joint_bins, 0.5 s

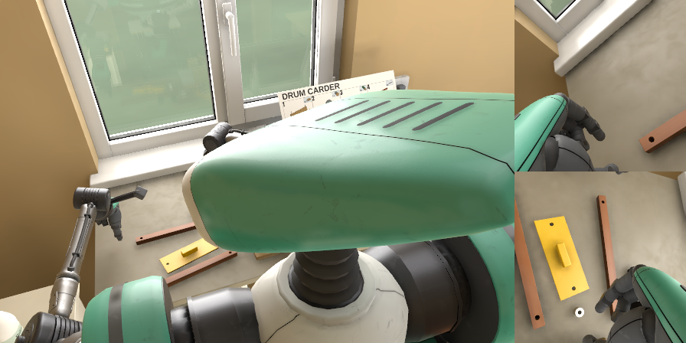R joints 84 5 -84 52 79 -75 -5, 565 18 958, -24 -33 -91, 58 71 -41, 17, tips 15 25 124, 15 69 125, 6 44 74, -10 40 66, -21 39 60. L joints 46 33 -32 73 34 -65 18, 641 290 912, -1 1 -100, -100 -2 1, 17, tips 15 -24 125, 15 -70 125, 6 -43 74, -10 -40 66, -22 -39 60. Torso joints 318. Base. Camera -217 135 1655, 77 -22 -59, -31 -95 -5

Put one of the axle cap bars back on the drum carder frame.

124 141 122 137 116 156 176 46 128 128 128 128 128 128 128 128 128 128 128 128 128 128 128 127 123 125 128 121 128 135 47 128 128 128 128 128 128 128 128 128 128 128 128 128 128 128 128 128 128 128
